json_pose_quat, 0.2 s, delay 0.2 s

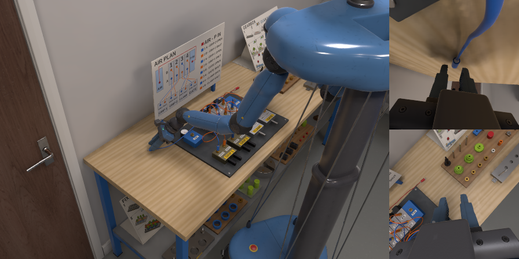R 572 -176 365, 56 -10 -82, -15 -99 2, 24. L 437 596 33, 7 69 -72, -99 11 0, 24. Base. Camera -840 854 1279, 70 -26 -66, -33 -94 2
{"right": {"position": [0.572, -0.176, 0.365], "rotation": [0.033, 0.952, -0.067, 0.296], "gripper": 0.024}, "left": {"position": [0.437, 0.596, 0.033], "rotation": [0.277, -0.618, 0.692, 0.250], "gripper": 0.024}, "base": [0.000, 0.000, 0.000]}

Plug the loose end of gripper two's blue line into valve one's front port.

{"left": {"position": [0.436, 0.601, 0.016]}}
